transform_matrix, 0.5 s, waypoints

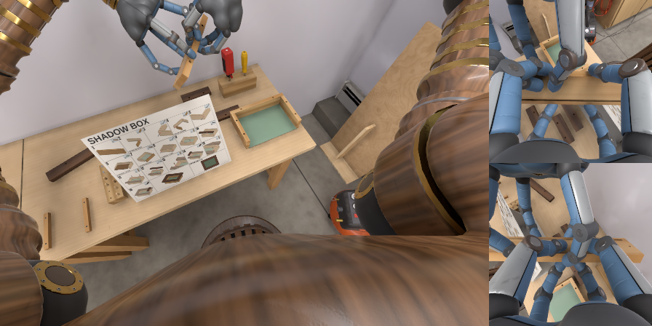R 693 -25 389, 24 63 -73, 48 -74 -48, 22, tips 0 -22 178, 19 -3 177, -3 20 178, -21 3 177. L 662 13 377, -25 -66 -71, -84 -22 50, 89, tips 0 55 178, 56 1 178, -2 -53 178, -55 -2 179. Base. Camera 97 -16 746, 40 -11 -91, -26 -97 0
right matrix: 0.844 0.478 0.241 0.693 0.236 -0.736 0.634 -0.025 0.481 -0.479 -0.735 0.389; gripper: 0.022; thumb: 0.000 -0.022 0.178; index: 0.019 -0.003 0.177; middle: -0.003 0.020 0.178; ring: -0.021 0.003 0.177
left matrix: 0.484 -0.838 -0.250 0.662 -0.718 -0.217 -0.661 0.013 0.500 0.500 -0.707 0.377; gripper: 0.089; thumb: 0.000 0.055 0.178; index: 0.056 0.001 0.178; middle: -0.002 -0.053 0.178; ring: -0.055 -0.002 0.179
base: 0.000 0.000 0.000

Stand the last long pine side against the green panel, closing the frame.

right matrix: 0.844 0.484 0.232 0.693 0.250 -0.737 0.628 -0.025 0.475 -0.472 -0.743 0.389; gripper: 0.007; thumb: 0.000 -0.009 0.172; index: 0.004 0.004 0.169; middle: 0.005 0.003 0.169; ring: -0.007 -0.005 0.169
left matrix: 0.489 -0.838 -0.242 0.663 -0.715 -0.227 -0.661 0.013 0.499 0.496 -0.710 0.378; gripper: 0.098; thumb: 0.000 0.060 0.179; index: 0.060 0.002 0.178; middle: -0.002 -0.058 0.179; ring: -0.059 -0.002 0.179
